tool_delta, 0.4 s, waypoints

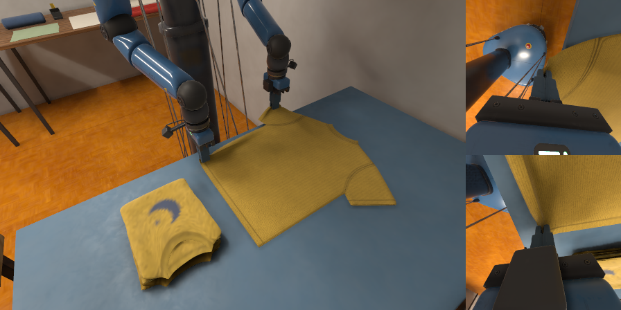R -122 554 557, 0 100 0, 51 0 -86, 4. L 132 546 820, 0 100 0, 51 0 -86, 4. Base. Camera 1362, -4 70 71, 100 5 0

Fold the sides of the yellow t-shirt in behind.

R501501496503500500497 L500502485501500500498 B500500500
